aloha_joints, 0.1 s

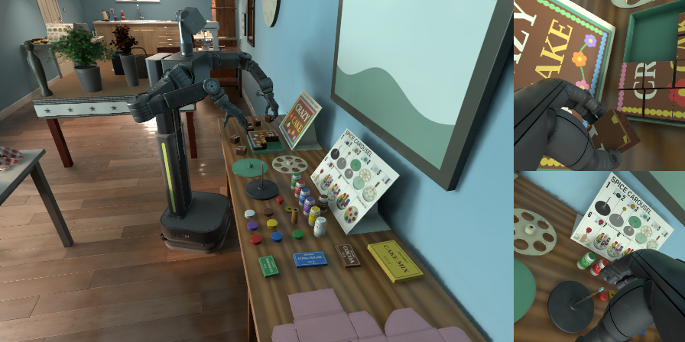R joints 126 104 -115 134 -108 72 -148, 393 -379 288, 0 0 -100, 100 0 0, 81, tips 13 -10 103, 18 89 104, 3 90 105, -11 90 102, -24 88 86. L joints 85 55 -104 109 67 -55 36, 488 195 128, -23 11 -97, -87 43 25, 34, tips 13 -16 104, 20 -62 105, 5 -62 105, -8 -35 48, -18 -35 43. Torso joints 775. Base. Camera 671 -1563 806, -12 84 -53, 99 16 2
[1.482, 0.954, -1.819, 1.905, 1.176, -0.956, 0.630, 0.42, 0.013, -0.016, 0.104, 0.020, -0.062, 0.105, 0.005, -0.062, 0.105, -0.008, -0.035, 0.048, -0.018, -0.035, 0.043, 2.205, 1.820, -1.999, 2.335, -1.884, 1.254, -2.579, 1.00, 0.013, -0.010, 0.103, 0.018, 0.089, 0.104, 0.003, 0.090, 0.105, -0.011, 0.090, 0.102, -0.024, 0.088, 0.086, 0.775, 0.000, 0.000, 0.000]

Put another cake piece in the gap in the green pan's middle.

[1.475, 0.751, -1.811, 1.796, 1.298, -0.909, 0.334, 0.23, 0.014, -0.022, 0.103, 0.019, -0.058, 0.105, 0.005, -0.058, 0.104, -0.008, -0.035, 0.048, -0.018, -0.034, 0.043, 2.207, 1.820, -1.996, 2.335, -1.880, 1.257, -2.581, 1.00, 0.013, -0.010, 0.103, 0.018, 0.089, 0.104, 0.003, 0.090, 0.105, -0.011, 0.090, 0.102, -0.024, 0.088, 0.086, 0.774, 0.000, 0.000, 0.000]
